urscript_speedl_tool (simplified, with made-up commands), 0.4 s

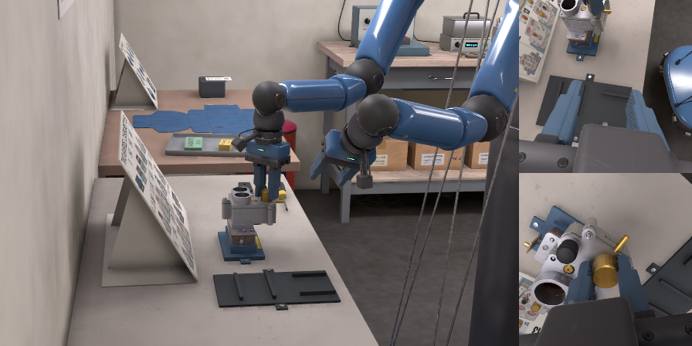R 29 603 1794, 0 100 0, 79 0 -61, 28. L 150 491 1580, -32 71 63, 95 26 18, 50. Base. Camera 746, 1 30 96, 100 -2 0

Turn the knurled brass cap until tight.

right: speedl(in_tool([0.002, 0.002, 0.000, 0.00, 0.00, -0.01]), a=5)
right: rq_move(140)
left: speedl(in_tool([0.000, 0.000, 0.000, 0.00, 0.00, 0.00]), a=5)
left: rq_move(119)
set_base([0.000, 0.000, 0.000])
